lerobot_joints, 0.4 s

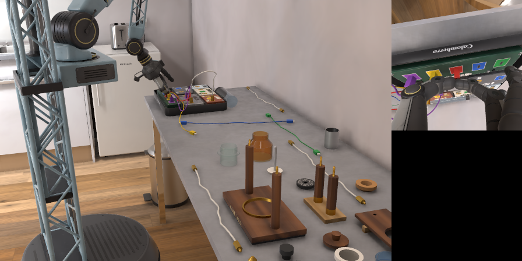R joints -24 45 20 135 -120 41 88, 524 273 74, 51 -7 -86, 36 92 14, 0, tips 0 -14 158, 30 110 168, 0 5 156, -30 110 168. Torso joints 570. Base. Camera -250 -1659 599, 41 85 -33, 90 -44 -3
{"j1.pos": -23.5, "j2.pos": 44.9, "j3.pos": 20.4, "j4.pos": 134.6, "j5.pos": -119.6, "j6.pos": 41.3, "j7.pos": 88.0, "grip.pos": 0, "thumb_x.pos": 0.0, "thumb_y.pos": -13.8, "thumb_z.pos": 158.4, "index_x.pos": 30.3, "index_y.pos": 109.9, "index_z.pos": 167.6, "middle_x.pos": 0.0, "middle_y.pos": 4.6, "middle_z.pos": 155.9, "ring_x.pos": -30.3, "ring_y.pos": 109.8, "ring_z.pos": 167.9, "t1.pos": 570.2, "forward.pos": 0.0, "left.pos": 0.0, "turn_left.pos": 0.0}

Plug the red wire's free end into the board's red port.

{"j1.pos": -23.5, "j2.pos": 44.2, "j3.pos": 20.6, "j4.pos": 134.9, "j5.pos": -119.3, "j6.pos": 41.3, "j7.pos": 87.8, "grip.pos": 0, "thumb_x.pos": 0.0, "thumb_y.pos": -9.2, "thumb_z.pos": 156.8, "index_x.pos": 30.3, "index_y.pos": 110.0, "index_z.pos": 167.5, "middle_x.pos": 0.0, "middle_y.pos": 2.1, "middle_z.pos": 158.0, "ring_x.pos": -30.3, "ring_y.pos": 109.9, "ring_z.pos": 167.8, "t1.pos": 569.9, "forward.pos": 0.1, "left.pos": 0.0, "turn_left.pos": 0.0}
